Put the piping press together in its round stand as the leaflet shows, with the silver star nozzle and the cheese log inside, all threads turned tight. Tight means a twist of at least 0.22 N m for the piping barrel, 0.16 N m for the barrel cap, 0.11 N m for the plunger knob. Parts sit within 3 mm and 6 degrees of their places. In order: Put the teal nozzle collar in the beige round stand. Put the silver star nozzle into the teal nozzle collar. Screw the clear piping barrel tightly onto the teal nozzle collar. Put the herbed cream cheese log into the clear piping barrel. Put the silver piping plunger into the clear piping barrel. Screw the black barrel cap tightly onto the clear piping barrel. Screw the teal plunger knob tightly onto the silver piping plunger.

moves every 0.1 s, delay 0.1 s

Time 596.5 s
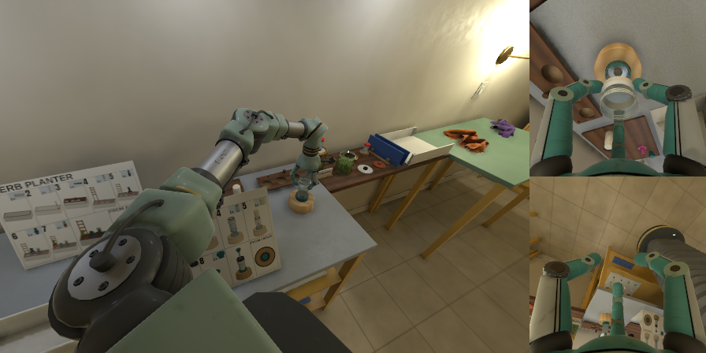C540 R652594257500600500404500472055t500464647i531518647m469518647e585511256 L541634395500600499546499411048t500532645i525483645m470485645e486554355 E544540

L498497497t500501500i501498500m498499500
Lt500502500i501498500m497499500
Lt500503500i502498500m497499500
Lt500503500
Lm499500500
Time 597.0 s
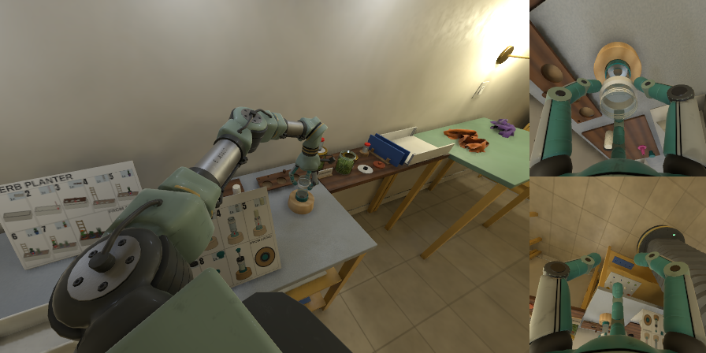C540 R652594257500600500404500472055t500464647i531518647m469518647e585510256 L541634395500600499546499411055t500535645i527480645m467484645e486554355 E544540

Lt500502500i504499500m500499500
Lt500502501i506500501m500498501
Lt500502501m500497501
L499492497t500502501i504501501
L499480497
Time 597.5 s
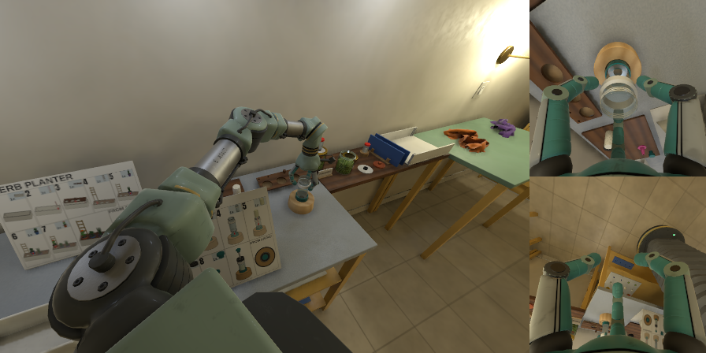C540 R652594257500600500404500472055t500464647i531518647m469518647e585511256 L541634395500600499546499411062t500539646i533479646m465481646e485554355 E544540

L493465499501499500500t500496500i497503500m504502500
L483453501501498500500
L465456503500496501500t500495500m504502500
L447472506500494501500t500499500i499501500m501500500
L433492508500492501500t500493499i491505498m509505498
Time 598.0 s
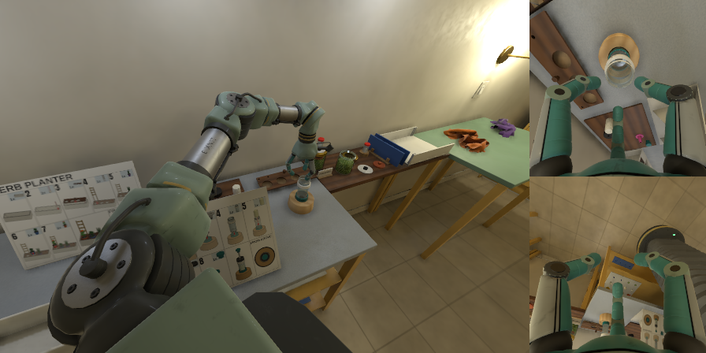C540 R652594257500600500404500472055t500464647i531518647m469518647e585510256 L534619396500600500548500413055t500535646i531482646m469483646e479545356 E544540

L425507509500491500500t500498500i498501500m502501500e443499503
L422514510500491500500t500494499i493504498m507504498e442505500
L422517510500491500500t500501501i502499501m498499501e445510498
L422518510500491500500e447512495
L423520509500491500500e449518493
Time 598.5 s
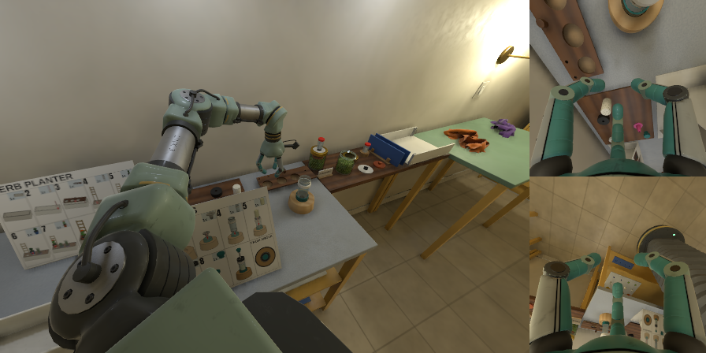C540 R652594257500600500404500472055t500464647i531518647m469518647e585510255 L503623401500600500559500419045t500531646i526485646m474485646e453544357 E544540

L424523509500491500500e453521491
L426526509500491501500t500501500
L433530509500492501500
L446533507500494500500
L464532504500496500500
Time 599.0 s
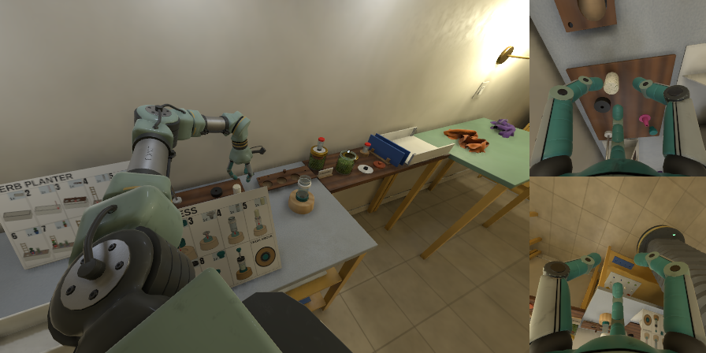C540 R652594257500600500404500472055t500464647i531518647m469518647e586511255 L473634406500600499569500428049t500533647i528484646m472484646e433551353 E544540

L480528501
L492520499
L498511498
hold
hold
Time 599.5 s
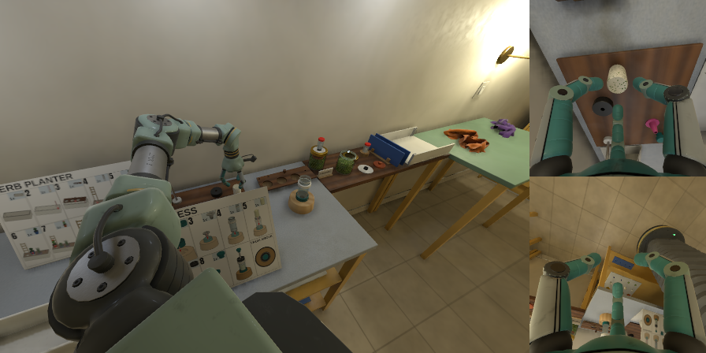C540 R652594257500600500404500472055t500464647i531518647m469518647e586511255 L466644407500600499571500429049t500533647i528484646m472484646e430557352 E544540

hold
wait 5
L501498498
hold
hold
hold
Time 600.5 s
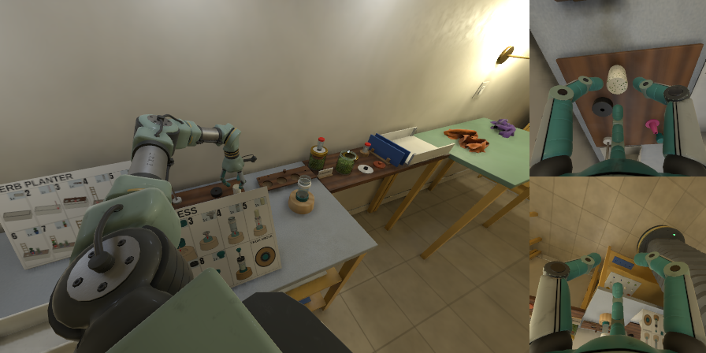C540 R652594257500600500404500472055t500464647i531518647m469518647e586511255 L466645407500600499571500429049t500533647i528484646m472484646e431557352 E544540

L501505499501500500500
L501512499t500495500i497502500m504502500
L501517499i496502500
L500515499t500494500i496502500m504502500
L500510499t500494500i496502500m504502500
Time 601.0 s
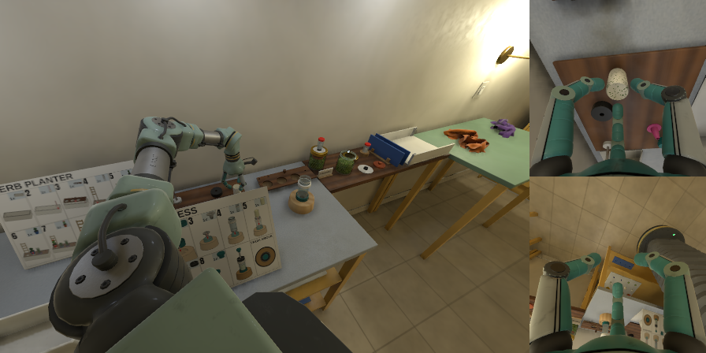C540 R652594257500600500404500472055t500464647i531518647m469518647e586511255 L466649407500600500571500429042t500529647i526485646m475485646e432558353 E544540

Lt500494500i496502500m504502500
Lt500494500i496502500m504502500
Lt500499500i496502500m501501500
Lt500498499i499501499m502501499
Lt500495498i495503498m506504498
Lt500491497i491505496m510506496
Lt500493497i493505497m508505497
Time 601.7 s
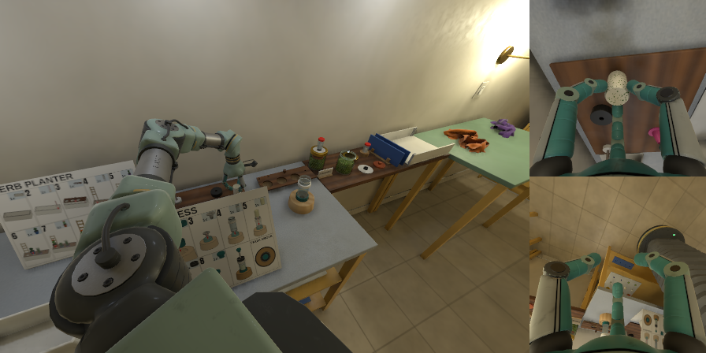C540 R652594257500600500404500472055t500464647i531518647m469518647e586511255 L466651407500600500571500429033t500523647i522487646m478487647e433560353 E544540

hold
hold
L502486497i493504497
L506473497
L519457495500501500500
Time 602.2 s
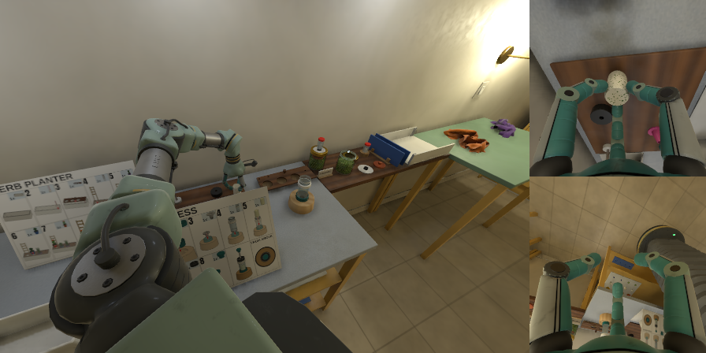C540 R652594257500600500404500472055t500464647i531518647m469518647e586511255 L466649407500600500571500429032t500523646i521488646m478487647e433560353 E544540

L534447492500503500500
L549444490500504500500t500493498i492505497m509506496
L558446488500505500500t500492497i491505496m510507495
L564450488500506500500t500491497i490506496m511508495
L567454487500506500500
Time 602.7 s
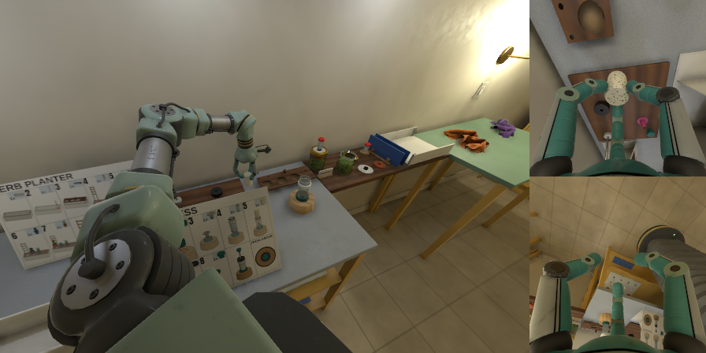C540 R652594257500600500404500472055t500464647i531518647m469518647e586511255 L483629404500600500567500426032t500522647i521488646m479487646e435551354 E544540

L569457486500506500500
L570459486500506500500e557477507
L571461486500507500500
L571463486500507500500
L571467485500507500500
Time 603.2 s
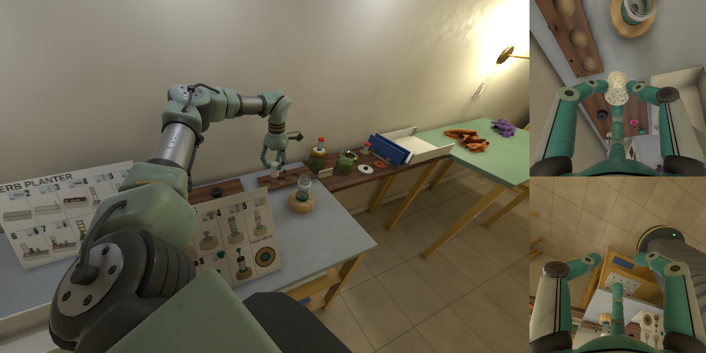C540 R652594257500600500404500472055t500464647i531518647m469518647e585511255 L513612400500600500560500420032t500522647i521488646m479487646e454541356 E544540

L570472485500506500500
L563484487500506500500
L552496489500505500500
L532508492
L516514495
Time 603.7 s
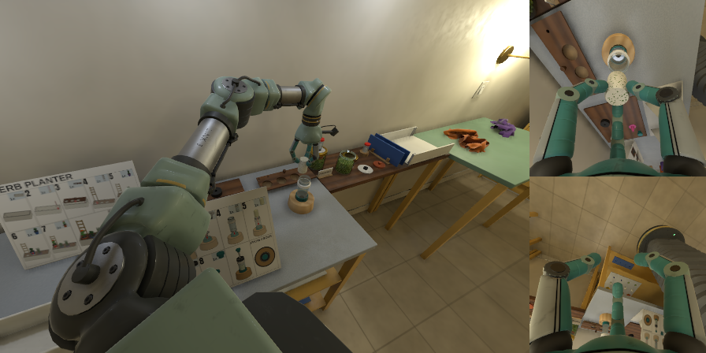C540 R652594257500600500404500472055t500464647i531518647m469518647e585510256 L539605395500600500553500415032t500522647i521488646m479487646e479537355 E544540

L504512497
L499506498
hold
L499499498
hold
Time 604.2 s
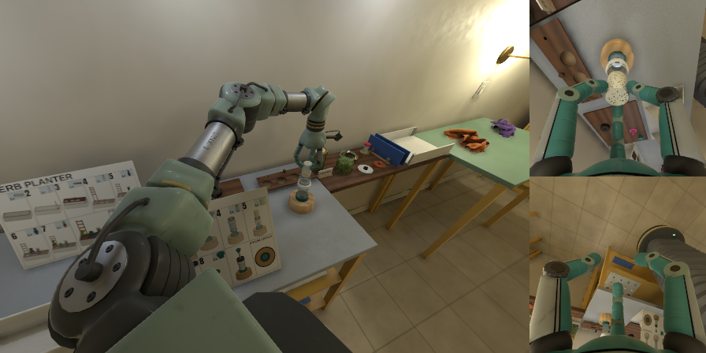C540 R652594257500600500404500472055t500464647i531518647m469518647e585510255 L541609394500600500552500415032t500522647i521488646m479487646e483540354 E544540

hold
hold
hold
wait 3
L498498498
hold
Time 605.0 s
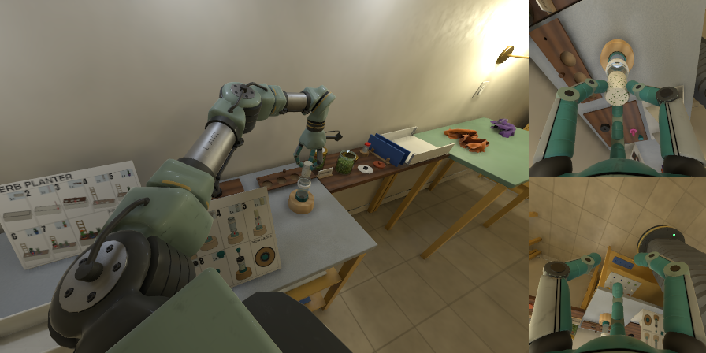C540 R652594257500600500404500472055t500464647i531518647m469518647e585510255 L541609394500600500552500415032t500522647i521488646m479487646e483540354 E544540

hold
hold
L499505497
L499512497500500499500
L499519497
L499522498
